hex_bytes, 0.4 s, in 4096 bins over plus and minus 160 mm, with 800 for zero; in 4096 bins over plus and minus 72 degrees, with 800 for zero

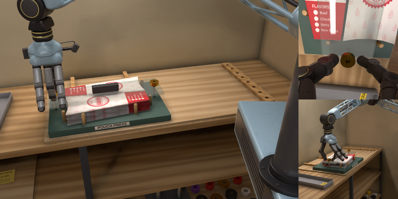R -321 476 918, 0 100 1, 25 0 -97, 37, tips 0 -32 176, 30 123 159, 0 29 178, -30 122 159. Camera 582, -1 49 87, 100 1 0

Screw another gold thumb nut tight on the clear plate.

8057F58008037FE4C6D6880083F8008007F28048007B17FA8007F380B
